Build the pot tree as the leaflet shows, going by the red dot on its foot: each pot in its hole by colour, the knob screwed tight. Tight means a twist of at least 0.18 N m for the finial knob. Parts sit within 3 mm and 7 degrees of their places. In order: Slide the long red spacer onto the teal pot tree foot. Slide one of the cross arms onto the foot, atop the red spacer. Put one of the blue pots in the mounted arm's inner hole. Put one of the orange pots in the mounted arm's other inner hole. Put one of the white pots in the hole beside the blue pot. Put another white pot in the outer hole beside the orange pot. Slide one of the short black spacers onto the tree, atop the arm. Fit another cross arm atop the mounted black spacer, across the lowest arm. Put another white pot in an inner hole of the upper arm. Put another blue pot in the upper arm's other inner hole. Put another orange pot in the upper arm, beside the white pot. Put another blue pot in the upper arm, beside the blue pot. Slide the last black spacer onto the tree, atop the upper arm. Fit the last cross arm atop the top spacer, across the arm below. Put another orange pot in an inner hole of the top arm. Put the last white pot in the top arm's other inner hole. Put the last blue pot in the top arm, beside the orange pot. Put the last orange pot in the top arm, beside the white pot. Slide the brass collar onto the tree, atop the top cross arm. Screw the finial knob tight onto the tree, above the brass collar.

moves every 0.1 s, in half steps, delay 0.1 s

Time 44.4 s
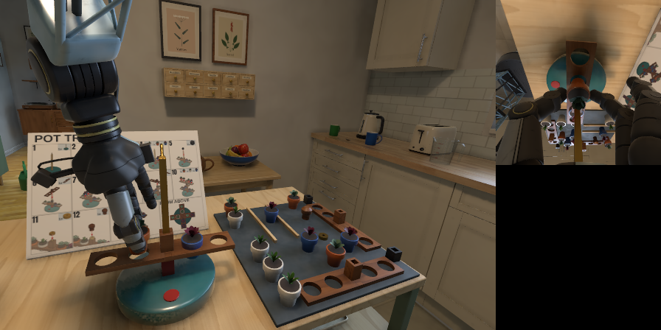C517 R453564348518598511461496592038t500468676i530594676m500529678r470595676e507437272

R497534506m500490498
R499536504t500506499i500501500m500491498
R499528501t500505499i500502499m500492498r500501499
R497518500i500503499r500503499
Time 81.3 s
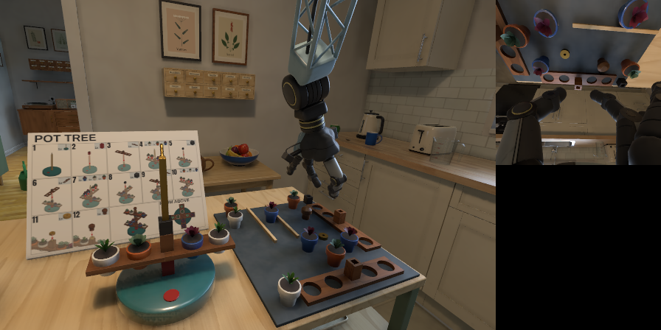C517 R562564411534592517460498592043t500466676i530624657m500532678r470622660e532425315

R573544543
R555546536
R532544521500500500500
R514538511
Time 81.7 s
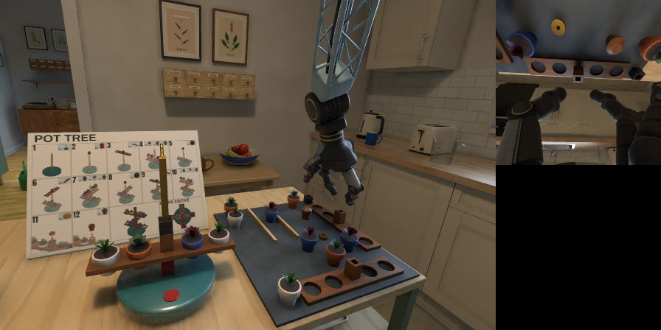C517 R575574418534592516461498592043t500466676i530624657m500532678r470622660e536430327

R503528503
R500518503
hold
hold
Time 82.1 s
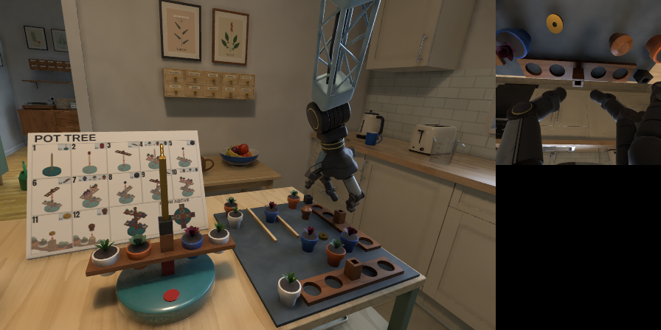C517 R575576418534592517461498592043t500466676i530624657m500532678r470622660e535432329

R497504503
hold
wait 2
R497526500t500504500m500497500r500503497
R496548499t500506500m500495500
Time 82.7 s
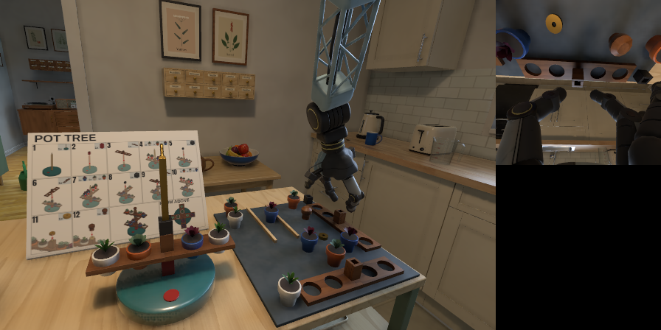C517 R575578418534592517461498592043t500466676i530624657m500532678r470622660e535433330

R497550500
R499534501501500499500t500506500m500495500
R500520503t500506500m500495500
R499516501t500506500m500495500
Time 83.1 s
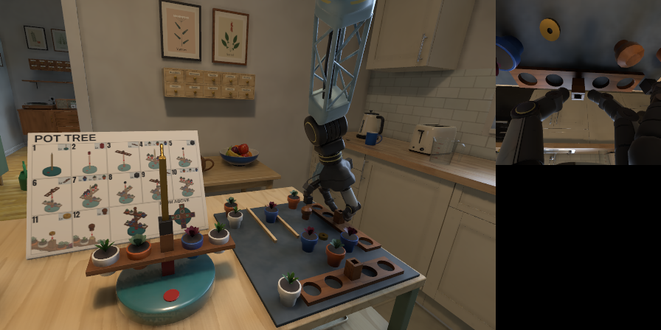C517 R575585418535592517461498592029t500473676i530624657m500526678r470621660e533438332

Rt500506500m500495500
R500506503t500506500m500495500
Rt500500499m500495500
Rt500504498i500499501m500495498r500503497
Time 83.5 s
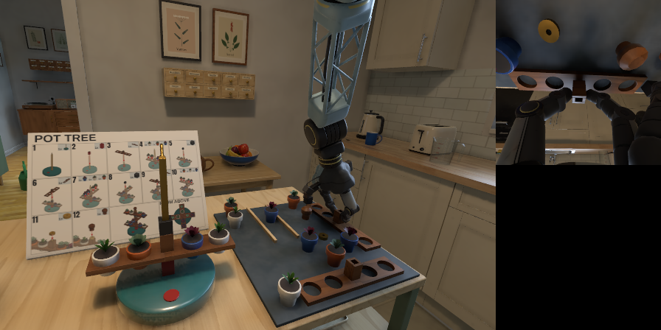C517 R575586418535592517461498592022t500477676i530624657m500521678r470621660e533439332

R499502501t500509496i500495505m500486494r500500499
R499496501t500516494i500493506m500479491r500496503
R497484503t500516494i500493506m500478491r500494505
R497470503i500492506r500494504
R497450500i500492506r500496503
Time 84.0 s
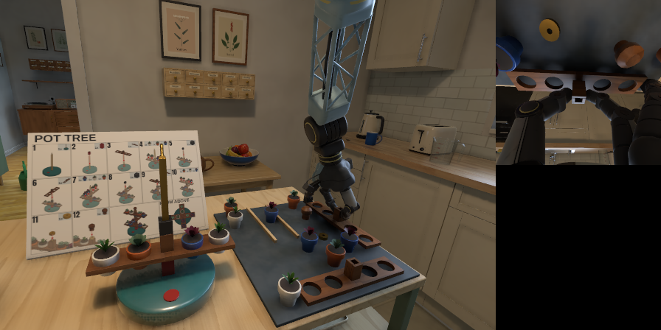C517 R575582418535592517460498592019t500478675i530617664m500520677r470613667e533436331

R490430496i500492506r500496502e514440449
R472416486i500492505r500494503e507434431
R452416474i500492505r500496503
R434424464499500499500i500494504r500493504
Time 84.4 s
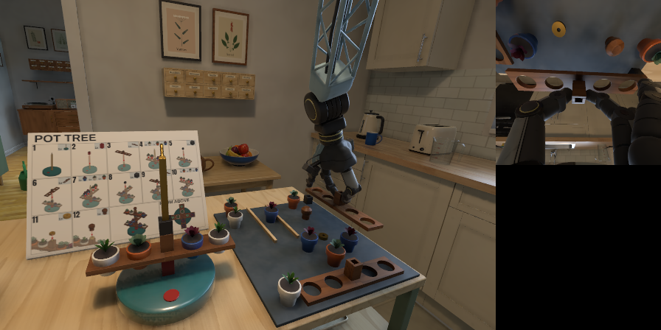C517 R570566415534592518460497592019t500478675i530607671m500520677r470607671e534426320

R424434457i500493504
R418442454i500496502r500501499
R417444453
R415444454i500498501r500510494
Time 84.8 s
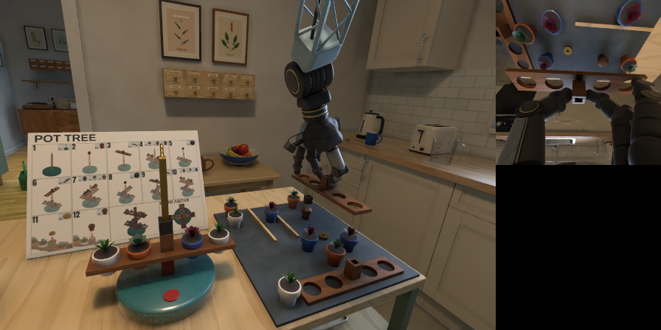C517 R551550404535592517460498592019t500479675i530601674m500520677r470602674e532419305

R415444454
R418442454i500497501e507464419
R420442456e512464421
R420440456e516464428
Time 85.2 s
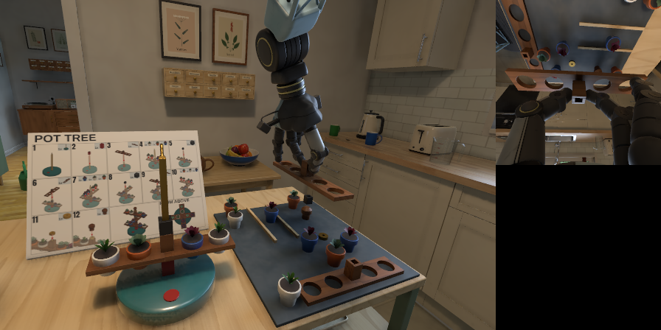C517 R536539395535592517460498592019t500479675i530598675m500520677r470605672e531414291

R420440456i500497501e519466431
R420440456499500501500e520468435
R418440457
R418442457
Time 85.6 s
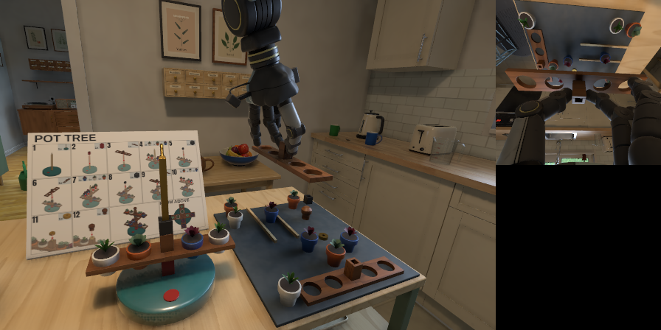C517 R520526385534592517460497592019t500479675i530595676m500520677r470605672e531411280

R418444454
R417444453
R415446454
R413450454
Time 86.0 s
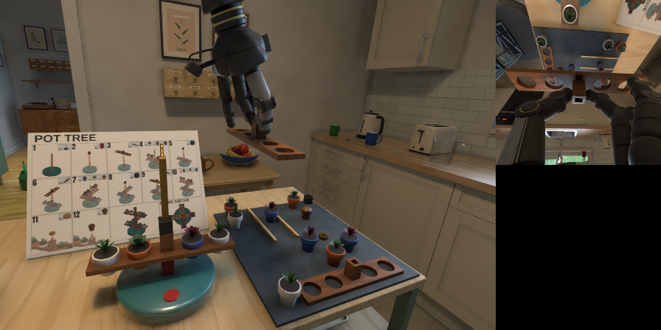C517 R503513375534592517460497592019t500479675i530595676m500520677r470605672e532410273

R411456453e503494458
R410462449e499498459
R408468447e496500462
R406478447e492506466
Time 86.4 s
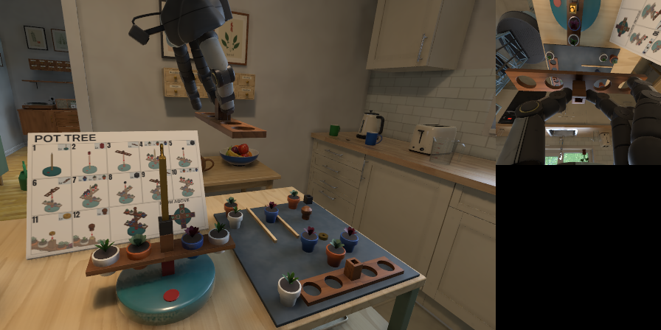C517 R484504364534592517460498592019t500479675i530595676m500520677r470605672e528412268

R404492449e486510469
R415508454e486512472
R432520463e489510474
R459530479e497504477
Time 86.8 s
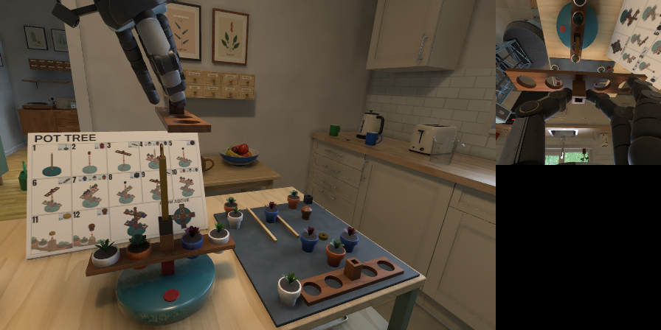C517 R465505353535592517460498592019t500479675i530595676m500520677r470605672e521419265

R479534493499500501500e504494479
R493528501
R499518504
R500510503
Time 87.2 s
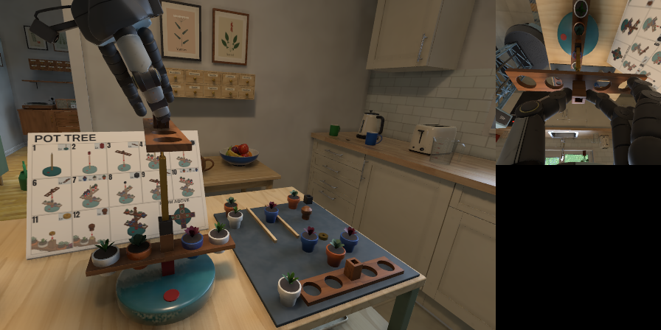C517 R464510353534592517460498592019t500479675i530595676m500520677r470605672e519421265

hold
hold
hold
R496514501
R496526499501500499500
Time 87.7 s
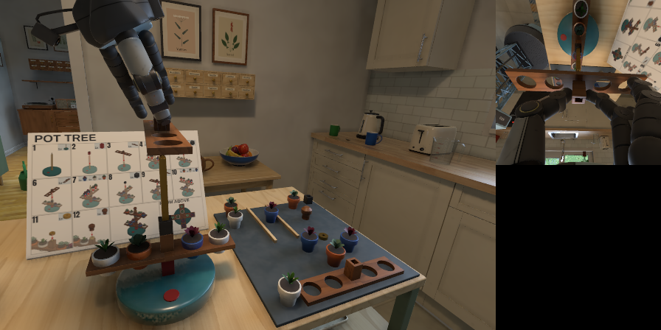C517 R464511352534593517460498592019t500479675i530595676m500520677r470605672e519421265

R497538500
R497542500
R497546503
R497550503
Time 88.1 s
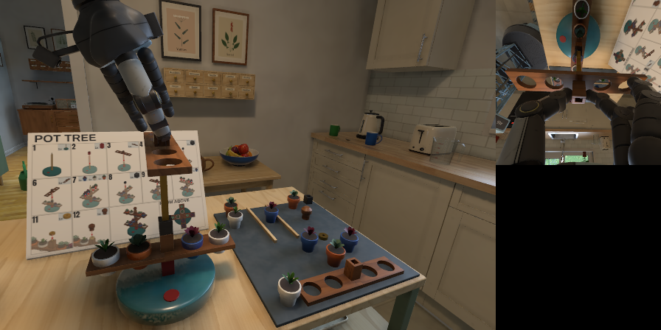C517 R464519352535592517460498592019t500479675i530595676m500520677r470605672e516424265

R497556503
R497562503501500501500
R499570501e496506476
R499578501e492512477
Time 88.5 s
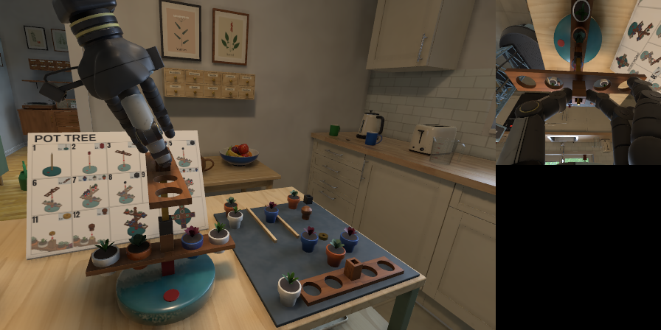C517 R464531352535592518461497592019t500479675i530595676m500520677r470605672e513429264

R496580501
R497578503
R499562501
R499546501
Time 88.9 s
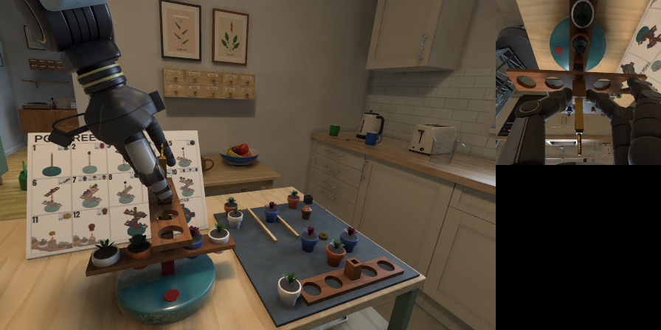C517 R464547352535592518461497592019t500479675i530595676m500520677r470605672e508435265

R499526501
R497516503
hold
hold
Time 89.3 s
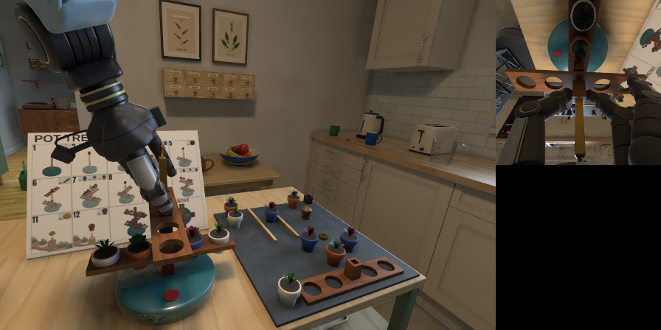C517 R464550352534592518460497592018t500479675i530595676m500520677r470605672e507436265

R497504503
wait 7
R499506501499500501500t500510497m500484494r500502499
R499508501t500503499m500495499r500501500
R499508501497500503500t500499500m500501500
R497506503
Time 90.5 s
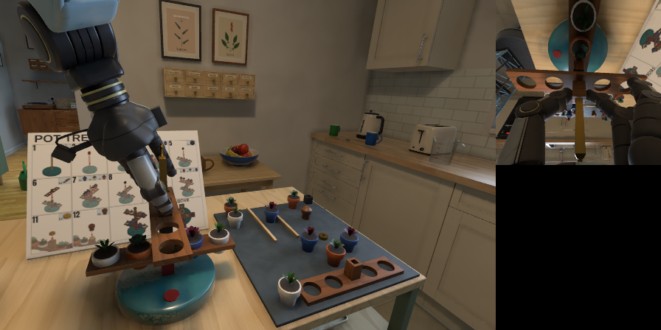C517 R464550352534593517460497592020t500478675i530595676m500521678r470606671e508436266

R499502504t500499500
R500492503t500499500m500500499
R500470503t500496500m500503500
R500446503t500491500i500511494m500507500r500508495
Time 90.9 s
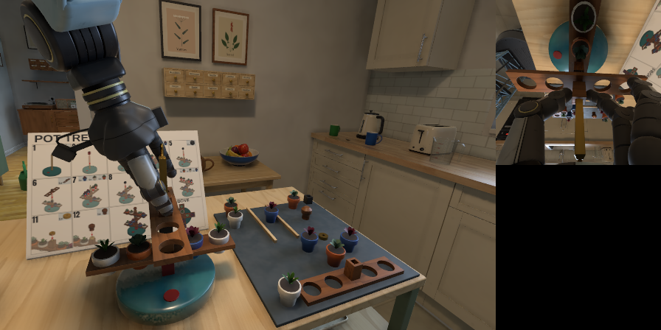C517 R464549352533593517460498592023t500477676i530595676m500523678r470605672e509434266

R507422504500504503500t500489500i500517491m500511500r500512492
R518410507500508503500t500488500i500517490m500512500r500509494
R549426513500516503500t500488500i500516489m500512500r500512491
R581460516499522504500t500488500i500514490m500510500e558434479
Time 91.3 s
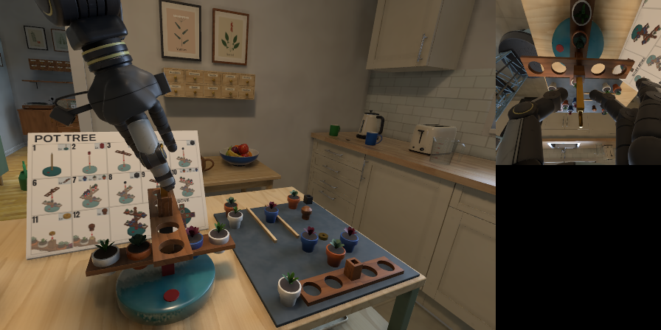C517 R469530353531594515466496594049t500464676i530613666m500536678r470616665e517424265

R598502508497526506500r500508493
R599530498497528506500t500495500i500506495r500505495
R596548486497528506500
R592558482499528504500i500502498
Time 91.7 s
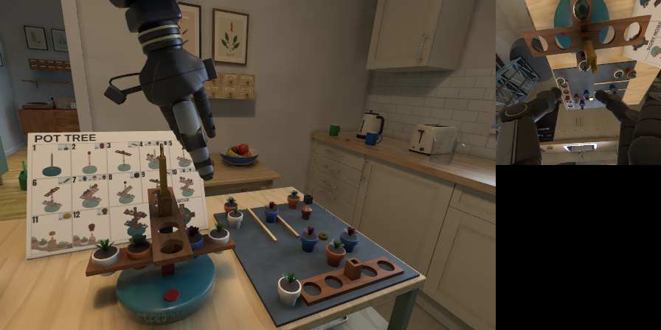C517 R487532353529595509483496598063t500456676i530623659m500542678r470623658e524416264

R588562478500526506500i500504496
R585568478500526506500e530472479
R582572481500528506500r500501500
R576578483501528507500
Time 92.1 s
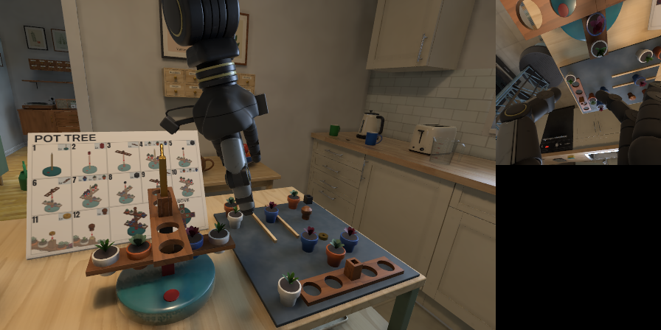C517 R506546347526596503502496600063t500456676i530622659m500542678r470624657e527413264

R571582486501524507500
R567584490501522504500
R551582495500514503500
R537574497500508503500
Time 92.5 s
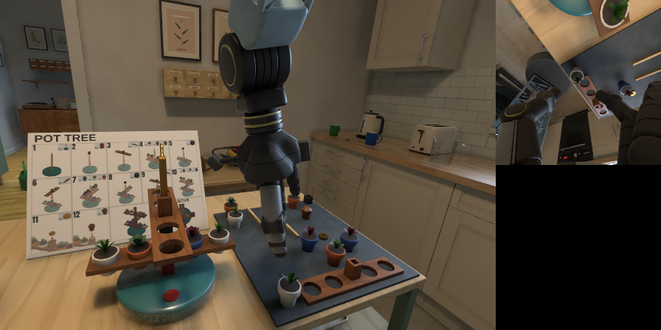C517 R521562344523597499520496598063t500456676i530622659m500542678r470625657e525415270

R520558500501502501500e493506504
R507542501
R499530501
R499520501
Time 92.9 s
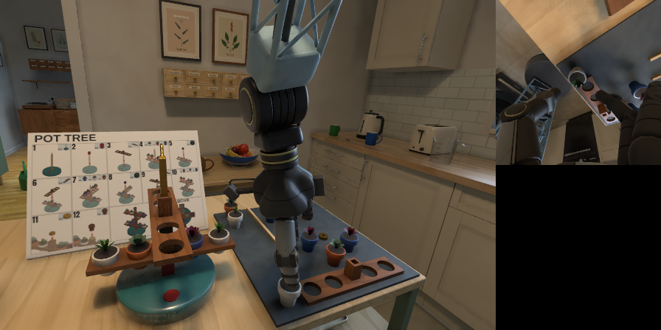C517 R525573343522598500522496598063t500456676i530622659m500542678r470625657e521420273

R500510503
hold
hold
R500526503t500503500i500503497m500497500
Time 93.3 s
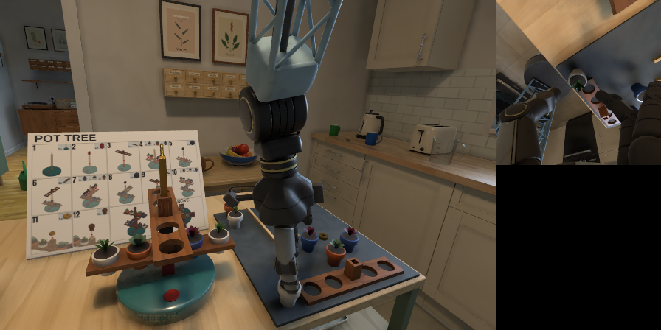C517 R525575344522598500522495598063t500456676i530622659m500542678r470625657e521420273

R501548504499500501500t500505500m500495500
R499558504
R499550504t500505500i500503497m500496500
R500536503t500505500m500496500
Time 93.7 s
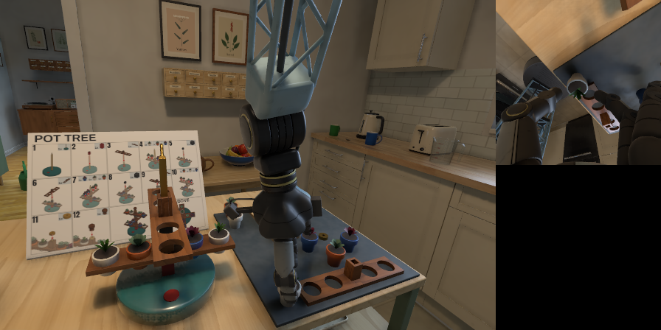C517 R525584344521598499522496598056t500459676i530621660m500538678r470625657e516426279

R497522503t500505500m500496500
Rt500505500m500496500
Rt500505500m500496500
Rt500505500m500496500
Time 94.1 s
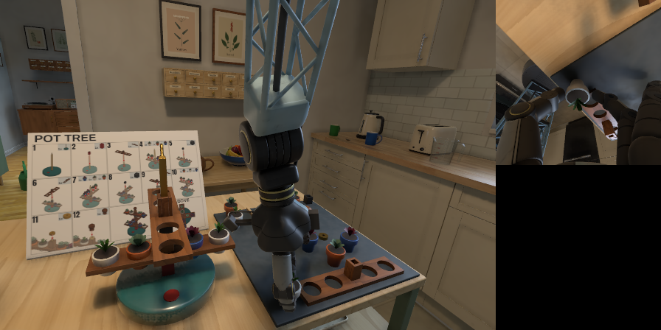C517 R525587344521598499522496598045t500465676i530621661m500533678r470625657e516427280

Rt500505500m500496500
R497502503t500501500m500496500
R497498503t500502499
R493488504t500505499i500501499m500492498r500497503
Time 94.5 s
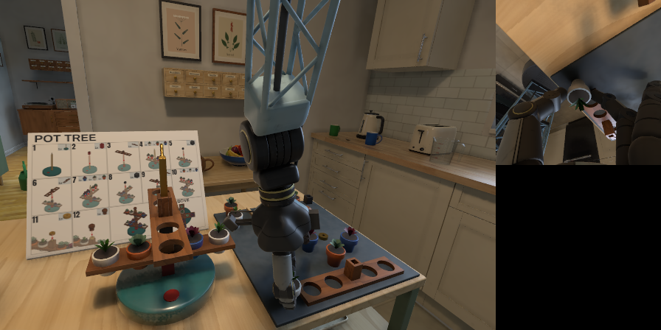C517 R525587344521598499522496598041t500467676i530621661m500532678r470625657e516427280

R484476507t500509497i500496503m500487496r500493506
R474460517t500509498i500493505r500492506
R465448530500502500500t500510498i500493505m500487497r500492506e520472466
R457438542500508500500t500509498i500496503r500492506
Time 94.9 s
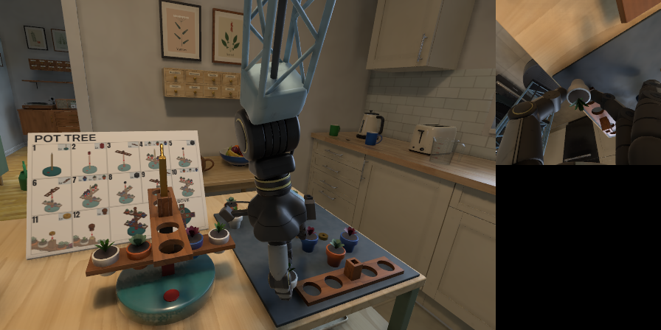C517 R521580346521598499522496598039t500468676i530612668m500530677r470617663e518424277

R449434551499516499500i500499500r500492505
R445434558499524499500i500501499r500492505
R442436561499530499500i500501499r500492505
R439436558500534500500r500492505
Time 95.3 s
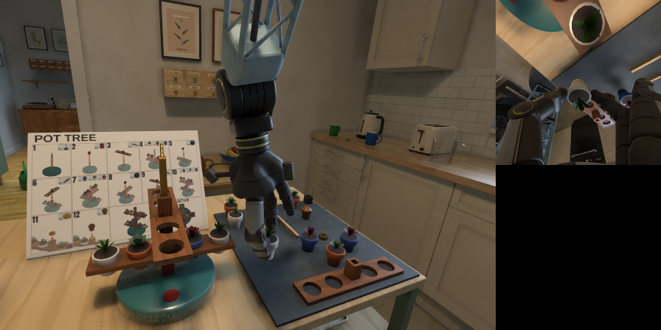C517 R511566356521598496535496594038t500469676i530604673m500531678r470608669e517425278

R438434553500534500500r500492505
R436436552500534500500i500504497r500492504e497502500
R433438549500532500500
R426440542500532500500
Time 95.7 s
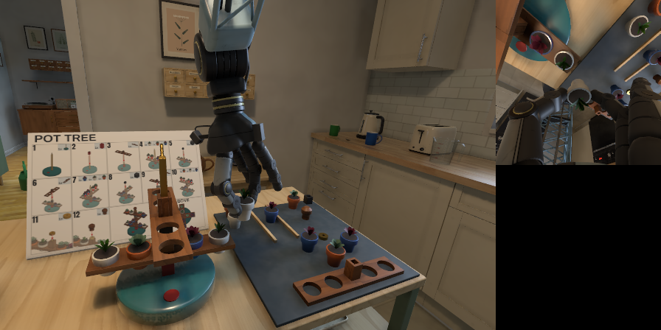C517 R498551367519598492557496582038t500469676i530603674m500530678r470599675e514429281

R422442535500532500500r500497501
R415450522500534500500
R407462508499532501500
R402478487499530501500e487514484
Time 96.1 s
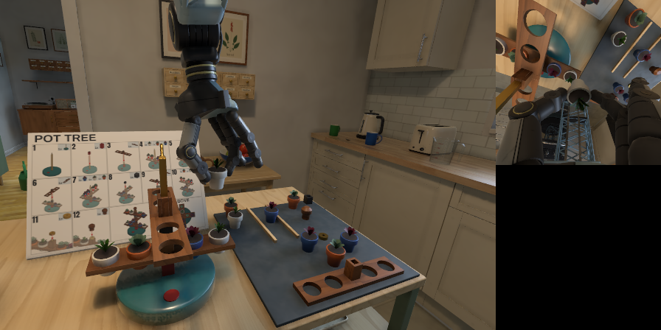C517 R481539372517598488575495566038t500469676i530602674m500530678r470595676e511434285

R405494470499526501500e485514473
R420516464500516500500
R437530470500508500500
R465536484
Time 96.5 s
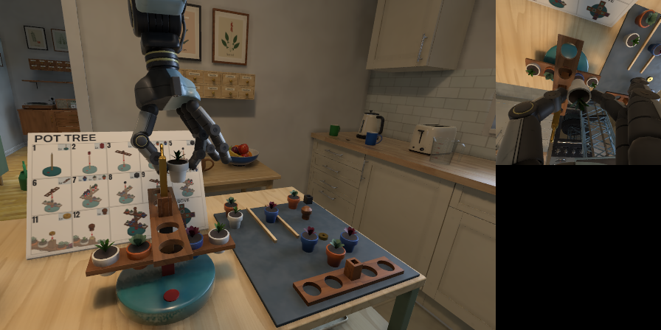C517 R464539366516598485584495554038t500469676i530602674m500530678r470595676e506442284

R484536496
R494528500
R497518503
hold
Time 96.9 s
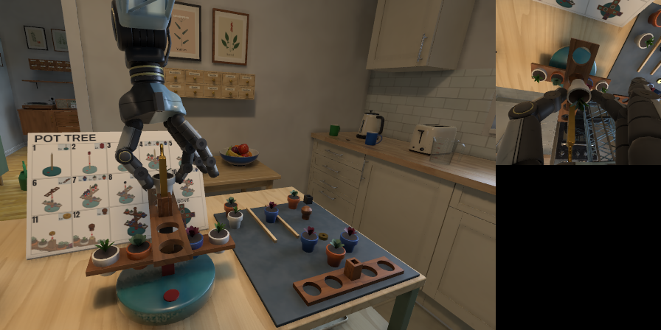C517 R460545365515598484584495554038t500469676i530602674m500530678r470595676e505444284

R500504503
hold
hold
hold
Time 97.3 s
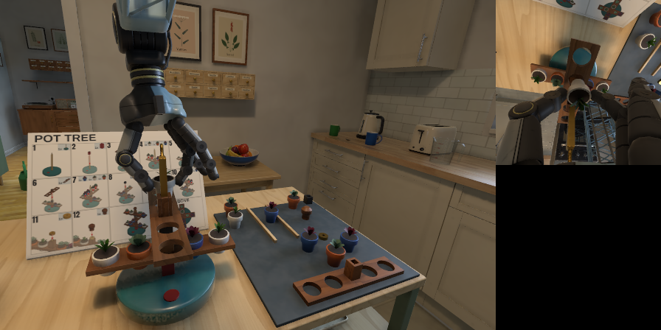C517 R460545364515598485584495554038t500469676i530602674m500530678r470595676e505444284

R494518500501500499500t500507498m500489497
R493532499503500497500t500506499m500490498
R493542499t500505499m500491498
R496538501i500507496m500492498r500501500
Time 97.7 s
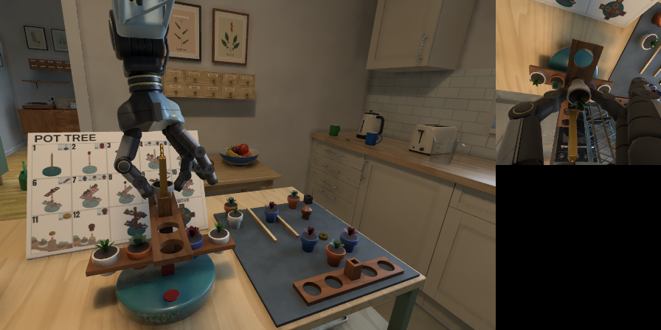C517 R460550364516598486584494554039t500468676i530602674m500531678r470595676e503447283

R497528503t500505499i500508495m500493498r500502499
R497518503t500504499i500508495r500504498
R497512503i500506496r500504498
R500512503i500505497m500493498r500505498
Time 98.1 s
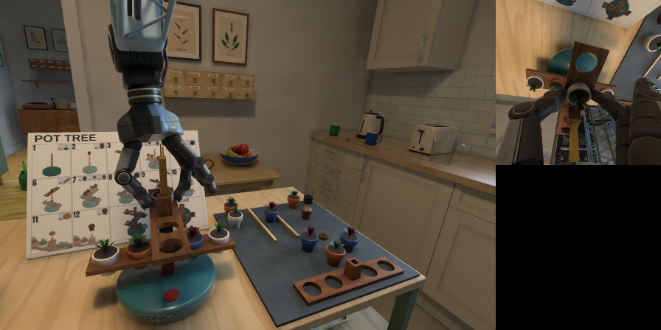C517 R460553364516598486584494554039t500468676i530609670m500531678r470598675e503448284

Rr500504498
Ri500503498r500503498
Rm500494499r500502499
Rr500502499
R497504503500500500500i500501499r500502499
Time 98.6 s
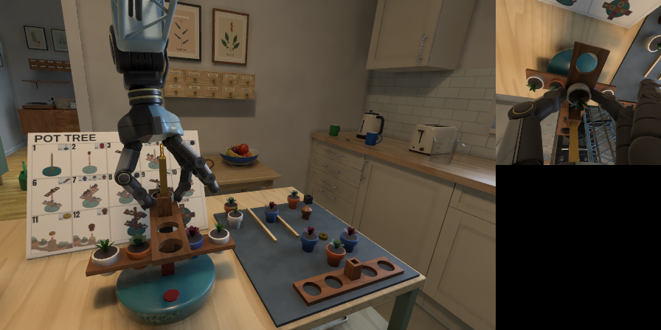C517 R460554364516598486584494554039t500468676i530613667m500531678r470603672e503448284

hold
hold
hold
hold
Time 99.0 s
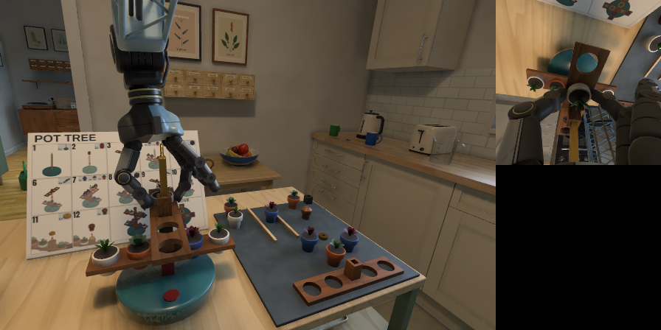C517 R459554364516598486584494554039t500468676i530610669m500531678r470604672e503448284

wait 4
R500508503t500503500i500503498m500495499
R500510503503500500500t500501500i500501499m500498500
Rt500499500i500501500m500501500
R499510501504500501500i500499501
R499506501503500500500t500499500m500501500
